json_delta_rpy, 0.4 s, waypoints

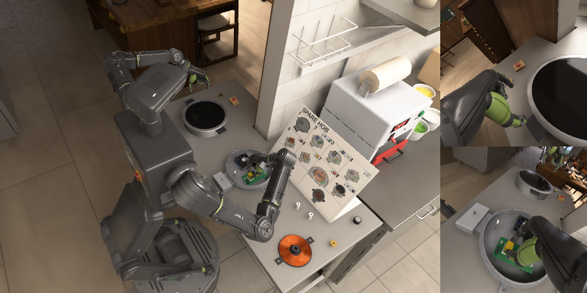R 396 -89 48, -27 1 -96, -1 100 1, 7, tips 16 31 124, 15 62 125, 7 45 62, -10 43 56, -22 41 51. L 443 464 113, -4 -19 -98, -98 19 1, 47, tips 15 -4 124, 15 -90 125, 6 -44 74, -10 -41 66, -21 -39 59. Base. Camera -174 -710 1205, 35 54 -76, 85 -52 2

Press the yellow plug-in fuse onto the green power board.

{"right": {"position": {"x": 3.0, "y": -0.2, "z": -7.1}, "rotation": {"roll": 0.4, "pitch": -0.3, "yaw": 0.8}, "grip": 0.00, "thumb": {"thumb_x": 0.4, "thumb_y": 8.4, "thumb_z": -2.2}, "index": {"index_x": 1.0, "index_y": -9.7, "index_z": -2.9}, "middle": {"middle_x": -0.1, "middle_y": -0.5, "middle_z": 0.2}, "ring": {"ring_x": 0.3, "ring_y": -0.5, "ring_z": 0.1}, "little": {"little_x": 0.5, "little_y": -0.3, "little_z": 0.5}}, "left": {"position": {"x": 0.2, "y": 0.1, "z": -0.2}, "grip": 0.50, "thumb": {"thumb_x": 0.0, "thumb_y": -0.7, "thumb_z": 0.0}, "index": {"index_x": 0.0, "index_y": -0.8, "index_z": 0.0}, "middle": {"middle_x": 0.0, "middle_y": -0.3, "middle_z": 0.0}, "ring": {"ring_x": 0.0, "ring_y": 0.0, "ring_z": 0.2}, "little": {"little_x": 0.3, "little_y": 0.0, "little_z": 0.0}}, "base": {"forward": -0.1, "left": 0.0, "turn_left": 0.0}}
